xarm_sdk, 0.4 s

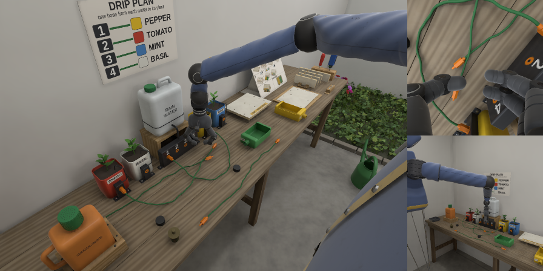R 838 -248 847, 0 1 -100, 80 60 0, 28, tips 0 -26 158, 15 24 160, -15 25 160. Base. Camera 165 292 1566, 61 -51 -61, -65 -76 -2
arm.set_servo_cartesian([838.2, -247.9, 847.4, 179.8, -0.4, 127.1])
arm.set_gripper_position(157)
arm.move_thumb(0.0, -26.1, 158.3)
arm.move_index(15.2, 24.4, 160.1)
arm.move_middle(-15.2, 24.5, 160.0)
base.move(0.0, 0.0, 0.0)

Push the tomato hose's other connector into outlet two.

arm.set_servo_cartesian([842.9, -329.5, 813.3, 179.5, -0.4, 116.1])
arm.set_gripper_position(155)
arm.move_thumb(0.0, -26.2, 158.4)
arm.move_index(15.2, 24.4, 160.0)
arm.move_middle(-15.2, 24.6, 159.9)
base.move(0.1, 0.0, 0.0)
